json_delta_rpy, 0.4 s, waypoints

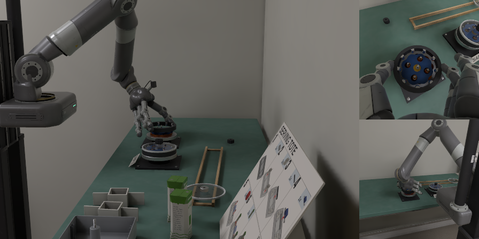R 472 238 80, 59 -38 -71, -53 -85 2, 115, tips 0 -73 176, 30 94 176, 0 65 178, -30 106 172. Base. Camera 640 -1629 519, -5 97 -22, 100 5 0

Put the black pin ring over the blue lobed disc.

{"arm": {"position": {"x": 0.9, "y": -0.6, "z": -8.6}, "rotation": {"roll": 0.0, "pitch": 0.0, "yaw": -0.5}, "grip": 0.66, "thumb": {"thumb_x": 0.0, "thumb_y": 12.5, "thumb_z": 1.3}, "index": {"index_x": 0.0, "index_y": 0.1, "index_z": -0.1}, "middle": {"middle_x": 0.0, "middle_y": -17.4, "middle_z": 0.2}, "ring": {"ring_x": 0.0, "ring_y": 3.6, "ring_z": -2.7}}, "base": {"forward": -0.2, "left": 0.0, "turn_left": 0.0}}
